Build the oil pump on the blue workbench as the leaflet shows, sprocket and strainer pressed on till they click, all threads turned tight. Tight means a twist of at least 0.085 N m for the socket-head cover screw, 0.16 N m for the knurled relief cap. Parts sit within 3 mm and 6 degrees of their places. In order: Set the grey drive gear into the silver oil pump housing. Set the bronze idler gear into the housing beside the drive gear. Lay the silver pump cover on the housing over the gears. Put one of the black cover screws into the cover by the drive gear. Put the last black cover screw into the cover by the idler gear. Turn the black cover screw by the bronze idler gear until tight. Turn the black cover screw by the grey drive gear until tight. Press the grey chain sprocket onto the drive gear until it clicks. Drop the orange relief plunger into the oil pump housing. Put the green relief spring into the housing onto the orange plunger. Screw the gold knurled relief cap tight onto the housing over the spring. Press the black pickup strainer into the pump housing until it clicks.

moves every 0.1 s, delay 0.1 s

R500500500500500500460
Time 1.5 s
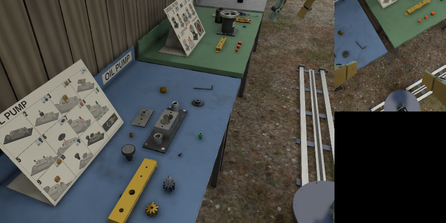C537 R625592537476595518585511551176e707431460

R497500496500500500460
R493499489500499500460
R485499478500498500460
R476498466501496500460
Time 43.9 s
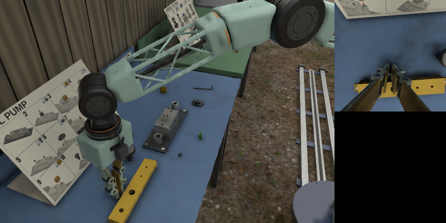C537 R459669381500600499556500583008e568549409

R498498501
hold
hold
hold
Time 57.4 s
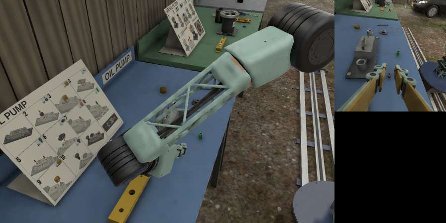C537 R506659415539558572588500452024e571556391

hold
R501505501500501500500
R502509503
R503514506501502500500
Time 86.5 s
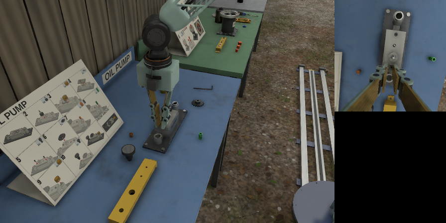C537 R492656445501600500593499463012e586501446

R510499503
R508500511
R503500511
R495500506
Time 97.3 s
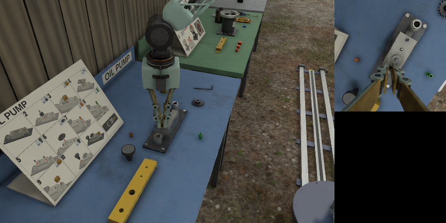C537 R494656446500600500600500501007e587499447

R498500500500526500500
R498500500500537500500
R498500500500540501500
R498500500500540501500
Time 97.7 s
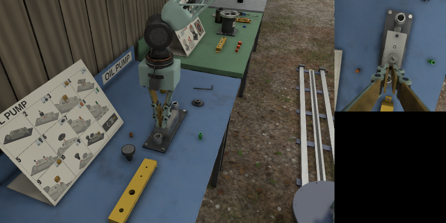C537 R493656446501600500592499461007e586499447

R498500501500534500500
R499500501500519500500
R500500500500505501510
R500500500500500501504
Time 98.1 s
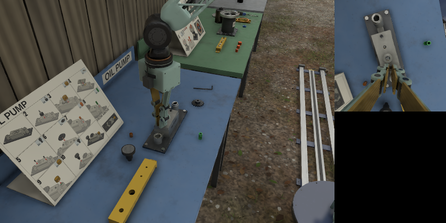C537 R493656447500600500570500429008e586500447

hold
hold
hold
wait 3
R500497500
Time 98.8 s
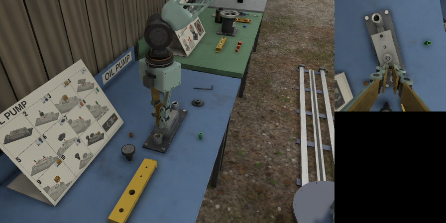C537 R493656447500600500570500429012e586499447

R500493500501499500534
R501486501502498501500
R503482503503496502500
R509481509507492504500
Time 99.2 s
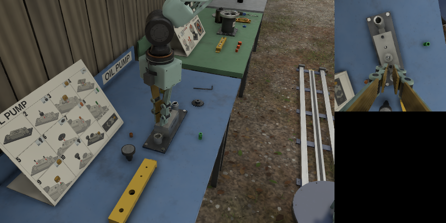C537 R493652447499600502572502431021e588497446

R515486516511489505500
R522491524515484506500
R528495530517481505500
R528498529517481503500
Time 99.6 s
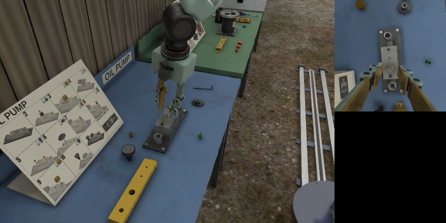C537 R501646455489598517584519449046e597486444

R525500526516482502500
R523502524515483501500
R522502523515484499500
R521503522515484498500
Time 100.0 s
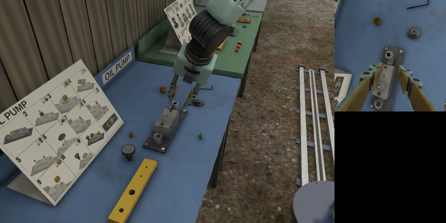C537 R512646467478592533593530478046e605478442

R521504522515485498500
R521504523516485497500
R522504524517484497500
R523506526519484496500
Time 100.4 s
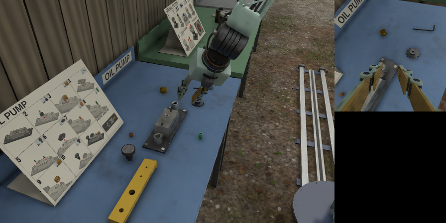C537 R521648476470584546595529509046e607476441

R525506528520484495500
R525510530522484495500
R527512533525483494500
R520515528523486495500
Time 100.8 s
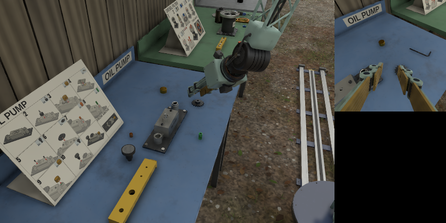C537 R532651489462570560590515540046e604478440

R512517521518491497500
R505514513512496498500
R501510507507499499500
R500505503
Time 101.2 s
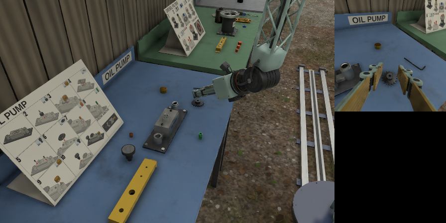C537 R536657496456558568584501554046e594490440

R500503501
hold
hold
R500504501
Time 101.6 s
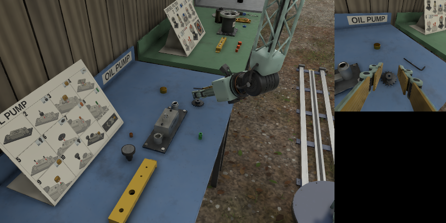C537 R536658497456557569585500553046e591493439

R499509503
R498515505
R498517505
R498516505
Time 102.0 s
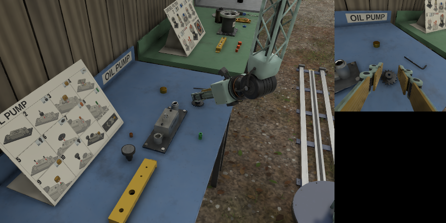C537 R536662498457557570585500553046e589496440

R498513504
R498508502
R499505501
hold
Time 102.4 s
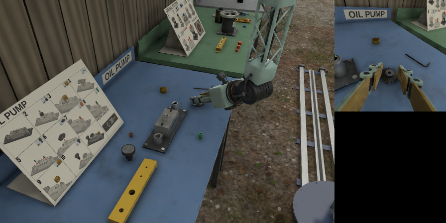C537 R535667500456557570585500553046e585502441

hold
R499500500
R499500500500500499463
hold
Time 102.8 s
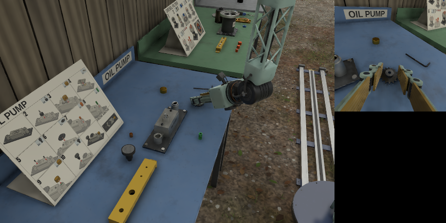C537 R535668500456557570585500553046e585502442

hold
hold
hold
hold
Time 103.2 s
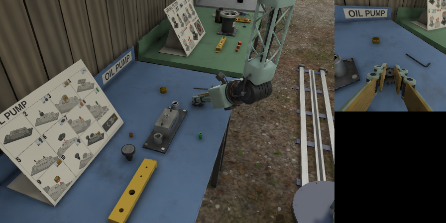C537 R535668500457557570585499553022e585502442

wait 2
R500498500
R500494500
R499486499500499500500
R498479497499497500500
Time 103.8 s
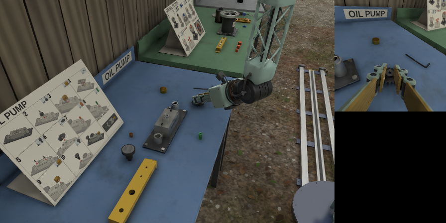C537 R535667500457557570585499553022e585501442

R493472491499494500500
R487469483499492500500
R479472472499490500500
R471476463500489500500
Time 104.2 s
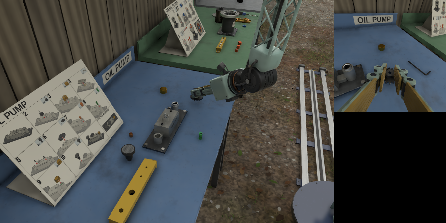C537 R532655496451558565580500560022e594490442

R466480457500488500500
R464481454499487501500
R464483453499486501500
R463486452500486501500
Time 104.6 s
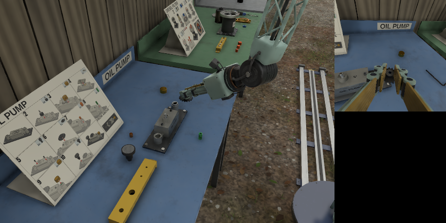C537 R518646478442559556569499572022e600483434

R466490456500487501500
R470494461499487502500
R478500472499489502500
R486507482499492502500
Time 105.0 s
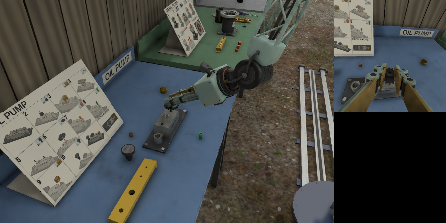C537 R503641459433558546555499583022e602482427

R492509491500495501500
R497508497
hold
hold
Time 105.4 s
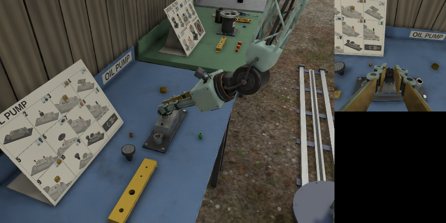C537 R498644453429558540549499587022e599485426

hold
R500500500
hold
R500501500
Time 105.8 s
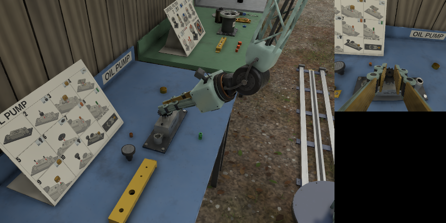C537 R498645453429558540549499587022e599485427

hold
R500502501
R500503501
R500504500500499501500
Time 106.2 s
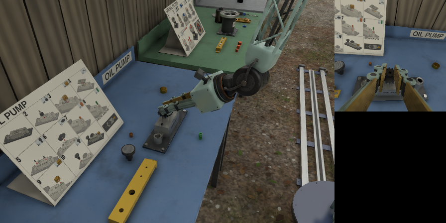C537 R498645454429558540549499587022e599486427

R500504500
R500505500
R500506500
R500506500
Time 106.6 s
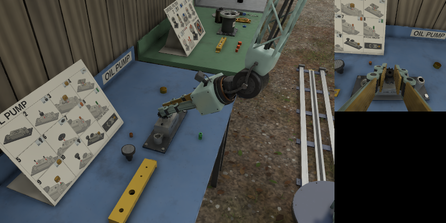C537 R498648454428557540548500588022e597487427

R500505500
R500503500
hold
hold
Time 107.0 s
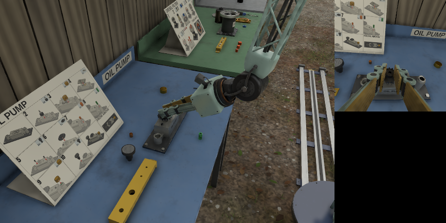C537 R498649454428557540548500588022e596489426

R500502500
R500504500
R500506500
R499509501
R499512501
R499514501
